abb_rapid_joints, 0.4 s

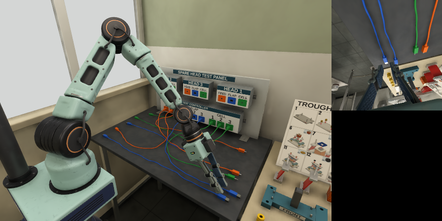R joints -15 43 -54 128 19 8 46, 351 -348 60, 0 -57 -82, 100 0 -1, 25. Torso joints 373. Base. Camera -134 -508 570, 71 57 -41, 62 -79 -3
MoveAbsJ [-15.4,42.9,-54.0,127.9,19.0,7.6,46.2], vmax, fine, tool0;
g_MoveTo 25.0;
Set_torso [373.2];
Set_base [0.0,0.0,0.0];

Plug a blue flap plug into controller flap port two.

MoveAbsJ [-14.1,43.8,-52.5,127.7,19.4,6.5,46.4], vmax, fine, tool0;
g_MoveTo 25.6;
